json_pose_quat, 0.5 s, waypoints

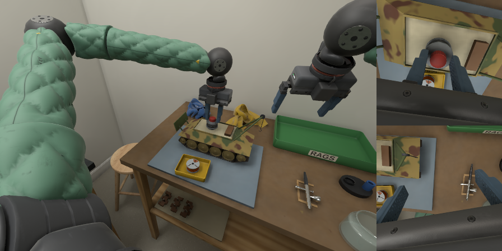R 628 66 263, 30 17 -94, 48 -88 0, 110. L 623 323 145, 0 0 -100, 16 -99 0, 36. Camera 131 58 476, 65 52 -56, 62 -79 0
{"right": {"position": [0.628, 0.066, 0.263], "rotation": [0.044, -0.954, -0.244, -0.168], "gripper": 0.110}, "left": {"position": [0.623, 0.323, 0.145], "rotation": [0.001, -0.997, -0.082, 0.000], "gripper": 0.036}}

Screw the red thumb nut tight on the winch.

{"right": {"position": [0.628, 0.067, 0.263]}, "left": {"position": [0.623, 0.323, 0.146], "rotation": [0.001, -0.857, -0.515, 0.000]}}
